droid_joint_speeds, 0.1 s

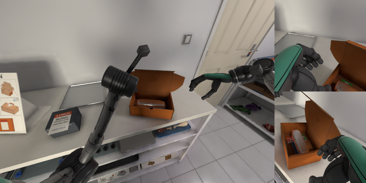R joints 53 43 -24 78 98 -84 -26, 544 -221 1065, -18 42 -89, 65 73 21, 49, tips 15 15 125, 21 79 126, 4 79 125, -12 80 122, -27 82 109. L joints 33 3 -30 133 -26 -115 79, 475 102 1122, 56 -28 -78, -56 -82 -10, 50, tips 15 -15 124, 21 -79 126, 4 -79 126, -13 -79 122, -27 -82 110. Torso joints 299. Base. Head 9 33. Camera 119 13 1369, 79 13 -60, 15 -99 -1

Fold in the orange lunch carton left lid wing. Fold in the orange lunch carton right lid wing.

[-0.09, 0.01, 0.08, -0.02, 0.01, 0.24, 0.53, 0.48, 0.000, 0.000, 0.000, 0.000, 0.000, 0.000, 0.000, 0.000, 0.000, 0.000, 0.000, 0.000, 0.000, 0.000, 0.000, -0.33, 0.17, 0.85, 0.20, 1.02, 0.47, -0.21, 0.48, 0.000, 0.000, 0.000, 0.000, 0.000, 0.000, 0.000, 0.000, 0.000, 0.000, 0.000, 0.000, 0.000, 0.000, 0.000, 0.007, 0.000, 0.000, 0.00, 0.00, 0.00]
